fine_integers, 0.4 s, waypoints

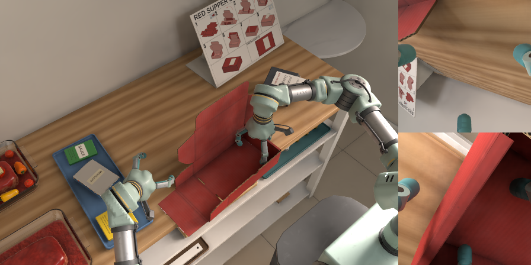R 508 -99 36, 0 0 -100, -7 100 0, 100, tips 0 -58 147, 50 29 147, -50 29 146. L 609 259 85, 46 -60 -65, 2 74 -67, 108, tips 0 62 147, 53 -31 147, -54 -32 147. Base. Camera 29 513 1058, 50 -38 -78, -62 -79 -1
50836,-9851,3631,1021,-31370,-14,10006,0,-5821,14655,5030,2889,14664,-5006,2905,14634,60911,25863,8490,-2125,25044,-9720,10803,0,6202,14682,5336,-3111,14675,-5366,-3158,14669,0,0,0

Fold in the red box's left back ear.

51070,-9143,3131,1020,-31362,-10,10030,0,-5801,14657,5088,2881,14708,-5086,2873,14677,60969,25859,8458,-2103,25029,-9648,10823,0,6201,14684,5370,-3119,14672,-5329,-3149,14673,-1,-3,2
